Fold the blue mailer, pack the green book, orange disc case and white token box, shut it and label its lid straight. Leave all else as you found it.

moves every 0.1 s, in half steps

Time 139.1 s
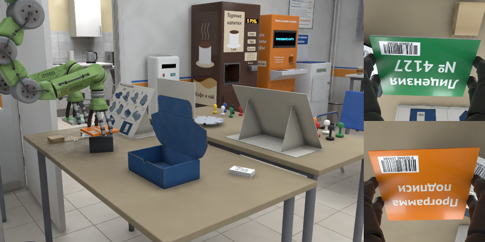C512 R405599642501600500439501579126t518423645i518578644m482578644r482423645e348547591 L365597688500600500439500579126t518580643i518420643m482420643r482580643e295548662

B496469500
B495464500
B495459500
B494455501
B493451501
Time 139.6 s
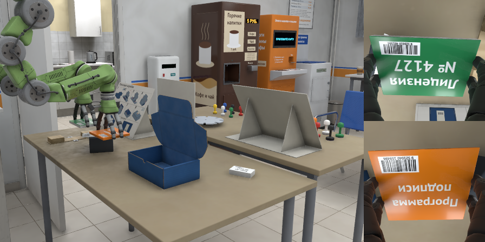C512 R421599626501600500439500579126t518423645i518578644m482578644r482423645e362547576 L381597672500600500439500579126t518580643i518420643m482420643r482580643e309548648

B492448500
B492444500
B492441500
B492439501
B492438501
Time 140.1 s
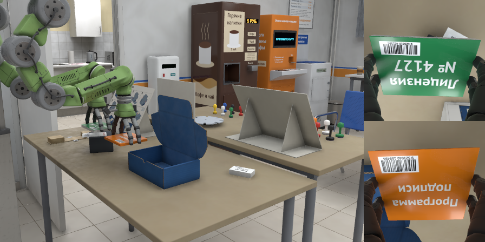C512 R443599603501600500439500579126t518423645i518578644m482578644r482423645e384547554 L403597650500600500439500579126t518580643i518420643m482420643r482580643e331548625

B491437501
B491436500
B491436500
B491437500
B492439501
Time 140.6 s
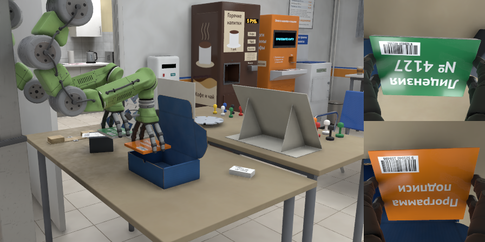C512 R466599580500600500439500579126t518423645i518578644m482578644r482423645e409547529 L425597627500600500439500579126t518580643i518420643m482420643r482580643e356548600

Lt500486505i500522507m500512505r500484506 B492440500
B492442500
B492445500
B493448501
B494452501
